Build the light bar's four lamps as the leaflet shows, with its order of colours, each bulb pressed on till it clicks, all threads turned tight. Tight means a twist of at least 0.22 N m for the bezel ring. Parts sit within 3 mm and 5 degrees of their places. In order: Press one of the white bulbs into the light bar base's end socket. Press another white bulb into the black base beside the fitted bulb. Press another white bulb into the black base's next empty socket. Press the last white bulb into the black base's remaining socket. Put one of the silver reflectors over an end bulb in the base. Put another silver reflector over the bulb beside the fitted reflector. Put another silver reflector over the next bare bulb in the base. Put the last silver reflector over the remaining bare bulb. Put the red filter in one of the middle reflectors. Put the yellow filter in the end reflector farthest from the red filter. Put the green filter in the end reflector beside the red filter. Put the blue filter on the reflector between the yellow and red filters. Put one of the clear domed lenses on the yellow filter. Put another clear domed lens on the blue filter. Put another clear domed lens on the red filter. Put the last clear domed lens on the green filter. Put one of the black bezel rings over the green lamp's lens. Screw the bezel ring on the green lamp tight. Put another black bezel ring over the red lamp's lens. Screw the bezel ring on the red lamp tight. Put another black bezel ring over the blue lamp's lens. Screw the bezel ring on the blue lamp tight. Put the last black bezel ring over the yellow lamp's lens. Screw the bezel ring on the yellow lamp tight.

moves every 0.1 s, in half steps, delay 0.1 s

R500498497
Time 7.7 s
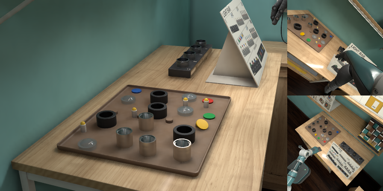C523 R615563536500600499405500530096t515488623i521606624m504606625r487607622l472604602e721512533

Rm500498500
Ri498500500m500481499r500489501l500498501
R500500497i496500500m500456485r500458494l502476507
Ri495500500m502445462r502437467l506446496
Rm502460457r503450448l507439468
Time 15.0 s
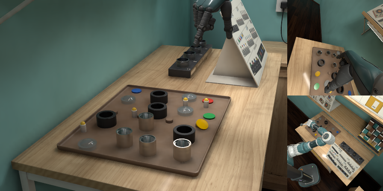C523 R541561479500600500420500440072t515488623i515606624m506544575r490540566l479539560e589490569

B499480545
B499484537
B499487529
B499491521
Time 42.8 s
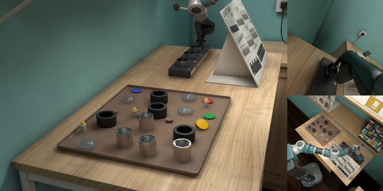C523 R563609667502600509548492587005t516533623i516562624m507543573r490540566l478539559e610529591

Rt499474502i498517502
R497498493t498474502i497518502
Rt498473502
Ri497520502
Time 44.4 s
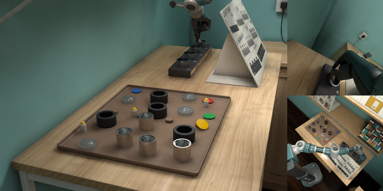C523 R560607673502600509548491587000t516540624i516556625m506544574r490540566l479539560e604534589

R508500479t499496501
R507498482
R507492482t499500500
R508484479t500501500
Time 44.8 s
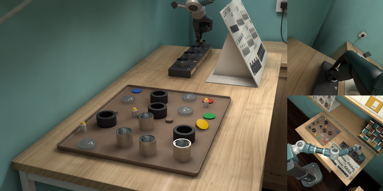C523 R561607670502600508548492587000t515536625i516557625m506544575r490540566l479539560e609532591

R509478481
R506476484
R504482489e496484500
hold
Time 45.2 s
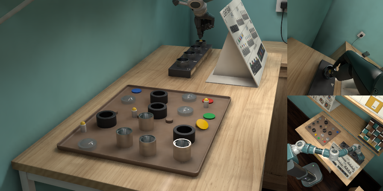C523 R562603667502600509548491587000t515537625i516557625m506544575r490540566l479539560e612527591

hold
hold
hold
R502510495
R502520495
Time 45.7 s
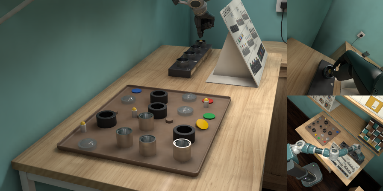C523 R562603667502600508548492587000t515537625i516557625m506544575r490540566l479539560e611526591

R500520496
R500514496
R502512495
R502514495
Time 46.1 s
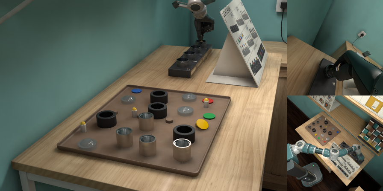C523 R562607667502600508548492587000t515537625i516557625m506544575r490540566l479539560e611529591

R501516497
R501520497
R498522494i500498500
R498524494
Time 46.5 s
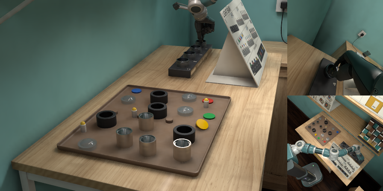C523 R563608667502600509548491587000t515536625i516559626m506544575r490540566l479539560e610531591

Rt501506498i501494498m500500499l500500499
Rt501508498i501491497m500500497r500500498l500500498
Rr500500497l501500497
Rm500500497r500500497
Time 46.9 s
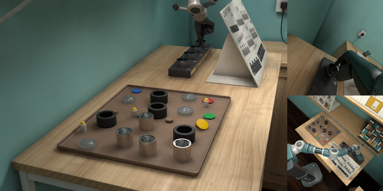C523 R562609667502600509548491587000t514537624i516559626m506544573r490540565l478539559e609531591

R501516497m500500498r500501498l500501498
R501508497
R501500497
R501492497
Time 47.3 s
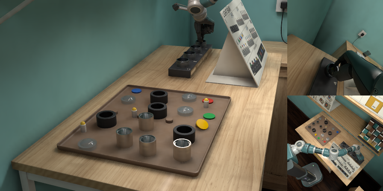C523 R562608667502600509548491587000t514537624i516559626m506544571r490541562l478540556e610531591

R503484497
Rt502509497i501493498
Rt502510497i501495499m500500499r500500499
hold
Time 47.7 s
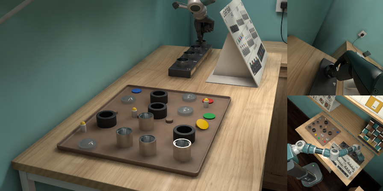C523 R562607667502600508548492587000t515541623i517553624m506544570r490541562l478540556e611529591

Rt501504499i501497499m500500499
Ri501496498m500500499l501500499
R503500497t500500499i500500499m500500501l501500500
R505504496t500493501i499507501m500500502r500500502l500500502
Rt500488501i498511501r499500503l500499504
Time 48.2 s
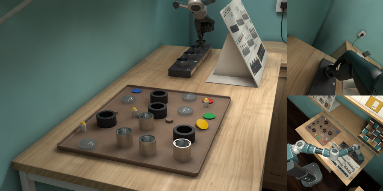C523 R563607667502600508548492587000t516540623i517555624m506544570r490541562l479540556e611529591

Rt499487501i498510501m500500502r500500502l500499503
Rt499489501m500500502r500500502
Rt500496500m500500502
hold
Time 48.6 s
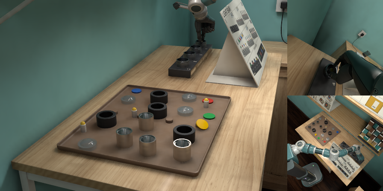C523 R563607667502600508548492587010t515529624i515565625m507544573r490541565l479539559e611529591

Rm500500501r500499501
R499498494t500498501
R499500494
R499500494
hold
Rt499496501
hold
R500496496t500503500i501496500
R498492494t500504500
